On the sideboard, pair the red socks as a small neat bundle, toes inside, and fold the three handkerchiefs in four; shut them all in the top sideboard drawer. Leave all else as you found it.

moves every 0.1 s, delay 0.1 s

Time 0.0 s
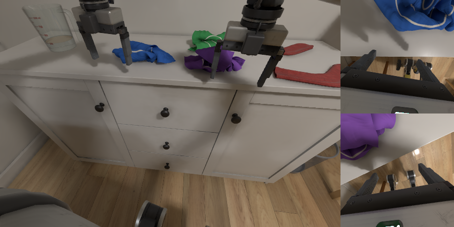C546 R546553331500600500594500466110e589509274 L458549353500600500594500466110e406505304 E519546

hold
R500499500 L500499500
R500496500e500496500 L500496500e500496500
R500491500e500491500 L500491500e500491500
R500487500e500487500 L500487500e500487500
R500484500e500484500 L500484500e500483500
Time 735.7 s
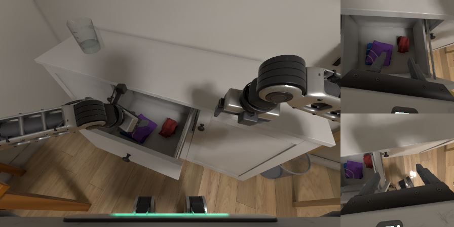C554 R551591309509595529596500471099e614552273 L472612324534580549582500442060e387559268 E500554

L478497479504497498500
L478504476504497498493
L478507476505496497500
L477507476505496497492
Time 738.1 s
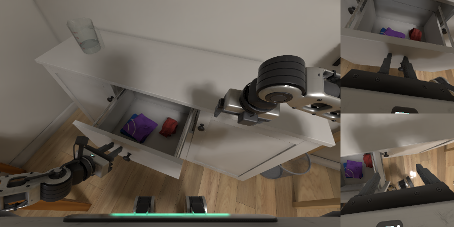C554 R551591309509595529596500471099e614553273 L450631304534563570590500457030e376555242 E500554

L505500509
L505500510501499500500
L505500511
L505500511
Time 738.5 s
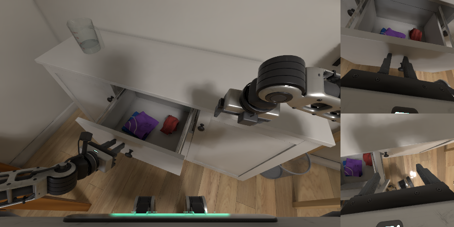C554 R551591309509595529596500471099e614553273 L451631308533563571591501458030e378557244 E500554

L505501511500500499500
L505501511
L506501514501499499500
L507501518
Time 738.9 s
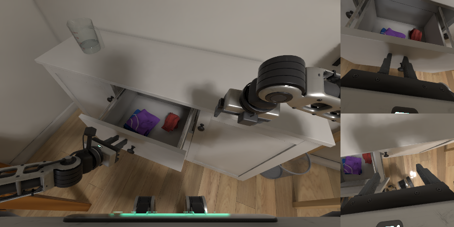C554 R551591309509595530596500471099e614553273 L453631312533563571591500458030e379559246 E500554

L508501521
L508501521501500500500
L508500521501499500500
L508500520e508506515
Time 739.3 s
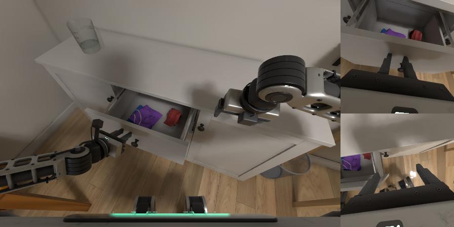C554 R551591309509595529596500471099e614552273 L456631320532561572591500459030e382563250 E500554

L508500521
L508501520501500499500
L508501520502499499500
L508501519
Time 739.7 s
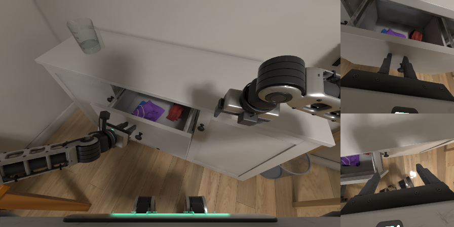C554 R551591309509595530596500471099e614553273 L460631329532560573592500460030e386566256 E500554

L508501520
L508501520
L507500520501499500500
L507500520
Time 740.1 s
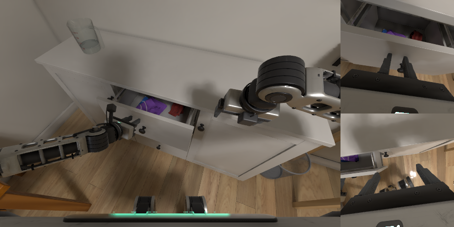C554 R551591309509595529596500471099e614553273 L463632337531560574592500461030e390569261 E500554

L508500520501499499500
L508501520e510503514
L508501520501500500500e510501515
L507501520501500500500
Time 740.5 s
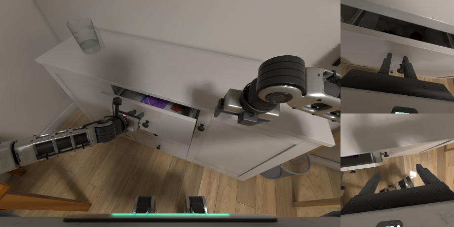C554 R551591309509595529596500471099e614552273 L466632346531559575593500462030e394571266 E500554

L507501520
L507501519501499500500
L506501516
L505500511
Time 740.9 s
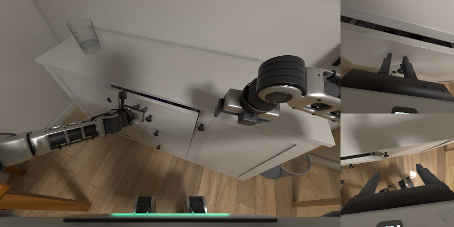C554 R551591309509595530596500471099e614553273 L470632354530557576593501463030e399572272 E500554

L504500509
L504500509
L504500510
L504500510
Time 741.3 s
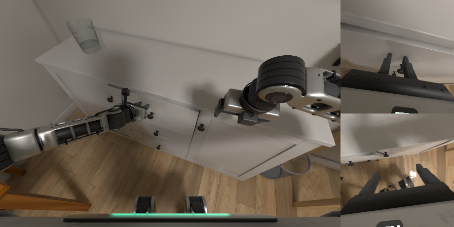C554 R551591309509595529596500471099e614553273 L471632358530557576593501463030e402573274 E500554

L504500510
L504500509
hold
L500500501
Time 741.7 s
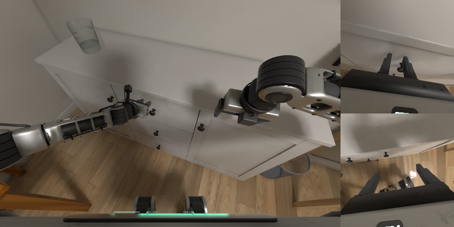C554 R551591309509595529596500471099e614553273 L473632362530557576593500463030e405573277 E500554

hold
hold
hold
hold
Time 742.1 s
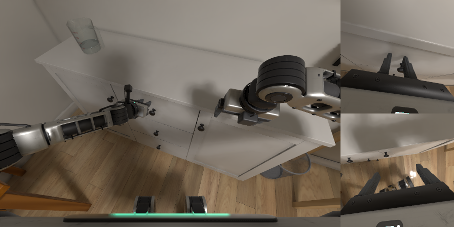C554 R551591309509595529596500471099e614553273 L473632362530557576593500463030e405573277 E500554

hold
L492493487499500500515
L485485475497500501530
L481482469497500501500e470480486
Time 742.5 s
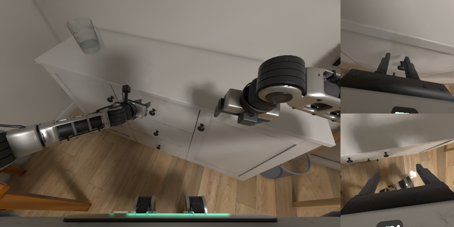C554 R551591309509595529596500471099e614553272 L470630358530558576593500463053e403572276 E500554

L482482469497500501515
L482482470497500501500
L482482470497500501515
L481482469497500501500
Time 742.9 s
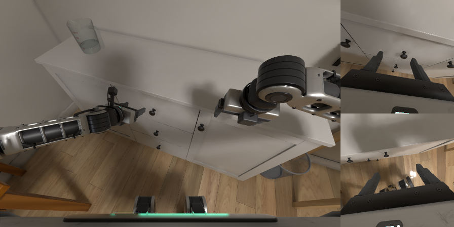C554 R551591309509595529596500471099e614553273 L463622345529562573593500463088e391564270 E500554

L482482469496500501515
L482482470497500501500
L483484472497500501500
L490490482
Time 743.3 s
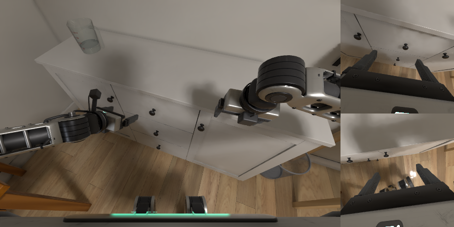C554 R551591309509595529596500471099e614553273 L454614332528566570593500463105e381555261 E500554

hold
L500500500
hold
hold
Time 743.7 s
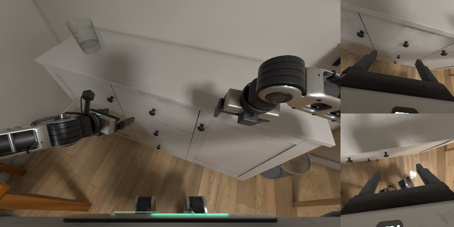C554 R551591309509595529596500471099e614553273 L453612329527567569593500463105e379551257 E500554

hold
hold
hold
hold
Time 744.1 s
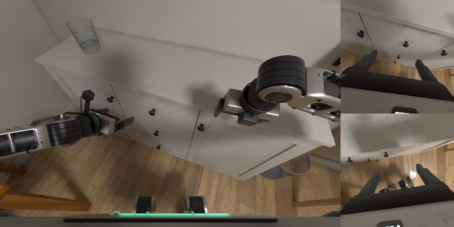C554 R551591309509595529596500471099e614553273 L453612329527567569593500463105e379551257 E500554

hold
hold
hold
hold
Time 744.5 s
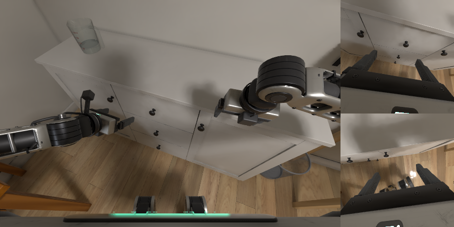C554 R551591309509595529596500471099e614553273 L453612329527567569593500463105e379551257 E500554

done
